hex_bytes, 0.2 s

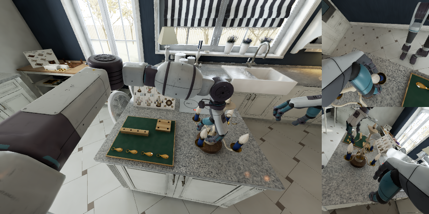R 678 418 400, 0 100 0, -82 1 57, 46, tips 21 25 153, 30 91 154, 6 92 154. L 228 466 347, -29 92 27, -65 -39 65, 43, tips 21 -26 153, 30 -89 154, 6 -90 155. Base. Head 13 40. Camera 697, 0 64 77, 100 0 0

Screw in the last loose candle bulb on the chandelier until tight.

8008008008008008009C68008008008008008008008008007FB7EB7F57D69F1394A3A800800800800800800800800800800800800800800
